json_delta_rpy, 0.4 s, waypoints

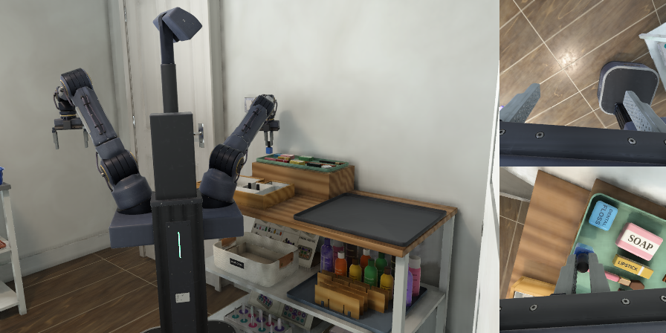R 598 -500 206, 13 -6 -99, -45 -89 0, 14. L 400 436 275, 0 0 -100, 0 -100 0, 110. Base. Camera -1534 2 552, 96 -18 -21, -19 -98 -2

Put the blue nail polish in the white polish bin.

{"right": {"position": {"x": -146.0, "y": 60.8, "z": -7.9}, "rotation": {"roll": 0.0, "pitch": -0.2, "yaw": 0.8}, "grip": 0.07}, "left": {"position": {"x": -0.2, "y": -0.1, "z": 0.1}, "rotation": {"roll": 0.0, "pitch": -0.1, "yaw": 0.0}}, "base": {"forward": 0.1, "left": 0.1, "turn_left": 0.0}}
